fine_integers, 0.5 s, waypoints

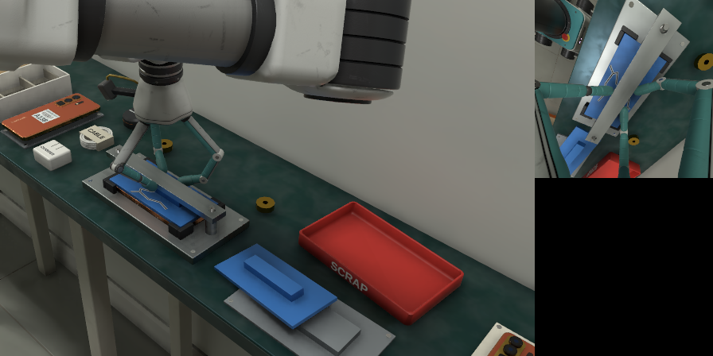R 455 5 23, 0 0 -100, 100 3 0, 37, tips 0 -26 167, 21 13 167, -21 13 167. Base. Camera -36 -615 623, 62 53 -58, 68 -73 6
45496,512,2330,-21840,-22571,-51,3733,0,-2573,16748,2145,1273,16740,-2105,1258,16736,0,0,0

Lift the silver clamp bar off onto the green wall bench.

45499,502,2936,-21831,-22587,-78,1906,0,-2182,16564,1782,920,16540,-1800,1000,16551,8,9,1
